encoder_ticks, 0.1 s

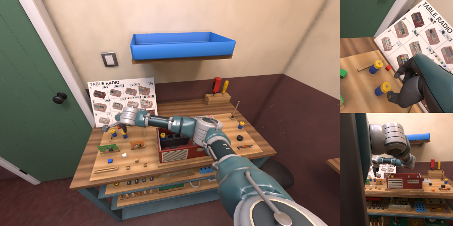R joints 63 32 -70 86 32 -59 50, 688 -67 102, 18 3 -98, 97 15 18, 19, tips 15 23 124, 15 71 125, 6 43 74, -10 40 66, -21 39 59. Torso joints 718. Base. Head -31 40. Camera 128 -47 629, 66 -39 -64, -51 -86 0
2763,2414,1253,3028,2417,1381,2615,19,15,23,124,15,71,125,6,43,74,-10,40,66,-21,39,59,718,0,0,2048,1701,2501

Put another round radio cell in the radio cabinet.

2758,2412,1253,3023,2412,1387,2617,20,15,21,124,15,71,125,6,44,74,-10,40,66,-21,39,59,717,0,0,2048,1701,2501
